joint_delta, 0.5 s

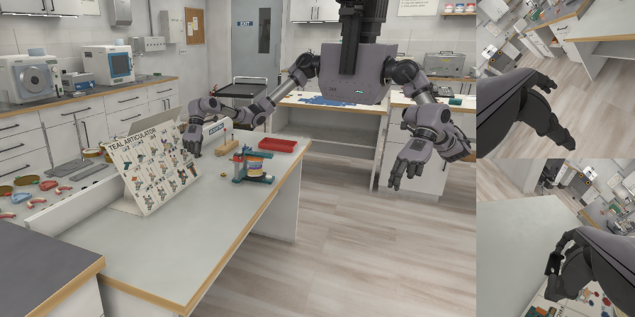R joints 34 29 78 47 -82 -34, 611 -426 142, 0 0 -100, 86 51 0, 22, tips 15 21 109, 23 71 109, 5 45 63, -12 43 56, -28 40 51. L joints 7 40 129 40 -89 16, 470 360 214, 0 0 -100, -98 17 0, 96, tips 15 10 124, 26 -103 125, 5 -104 125, -11 -40 66, -27 -37 59. Torso joints 733. Base. Camera 1501 536 650, -72 -59 -37, -63 77 0

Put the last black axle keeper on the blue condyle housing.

R416627648788430417485t500507498i499494498m500500501r500500500l500499500 L501500500500500500500t500500500i500500500m500500500r500500500l500500500 B500500500
